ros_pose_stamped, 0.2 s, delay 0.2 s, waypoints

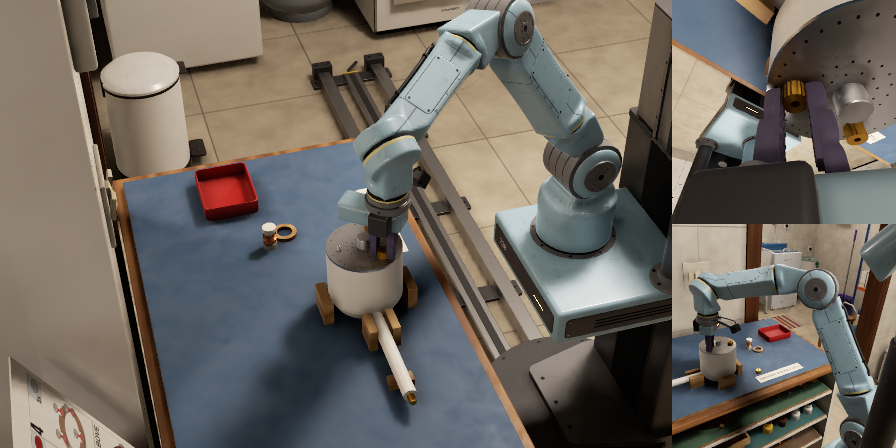R 519 257 1036, 0 0 -100, 78 -62 0, 15. Camera 911 1550 2172, -18 -76 -62, -97 26 -3
pose: {position: {x: 0.5187, y: 0.2569, z: 1.0365}, orientation: {x: -0.901, y: -0.435, z: 0.002, w: 0.000}}
gripper: {position: 0.0155}

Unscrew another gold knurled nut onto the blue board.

pose: {position: {x: 0.5173, y: 0.2510, z: 1.0354}, orientation: {x: -0.648, y: -0.762, z: 0.001, w: 0.001}}
gripper: {position: 0.0000}
